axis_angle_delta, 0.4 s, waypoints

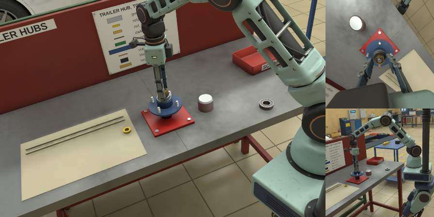R 559 102 994, 1 0 -100, -71 70 0, 48. Base. Camera -215 567 1619, 68 -39 -62, -59 -80 -13

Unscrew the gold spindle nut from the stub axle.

position: 0.0 0.0 0.0; rotation: -0.13 -0.04 0.99 0.2; gripper: 0.8
base: -0.1 0.0 0.0
